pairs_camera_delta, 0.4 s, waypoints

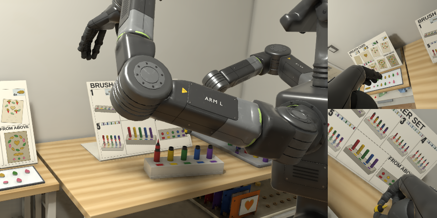R 86 75 1397, -9 96 26, -55 -26 79, 3, tips 15 34 124, 16 59 125, 7 45 63, -10 42 56, -22 41 51. L -143 -132 974, -8 97 25, 81 21 -55, 96, tips 15 12 123, 21 -106 124, 4 -106 125, -13 -107 122, -28 -104 102. Base. Camera 543, 8 -97 -25

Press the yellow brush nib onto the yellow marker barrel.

R: position x=-45 y=+9 z=-83 rotation rx=-0.1 ry=-0.1 rz=+0.0 grip=-3 thumb thumb_x=+3 thumb_y=+17 thumb_z=-6 index index_x=+2 index_y=-16 index_z=-6 middle middle_x=+0 middle_y=+0 middle_z=+0 ring ring_x=+0 ring_y=+1 ring_z=-1 little little_x=+1 little_y=-1 little_z=+1 | L: position x=-1 y=+0 z=+0 | base forward=+0 left=+0 turn_left=+0.0
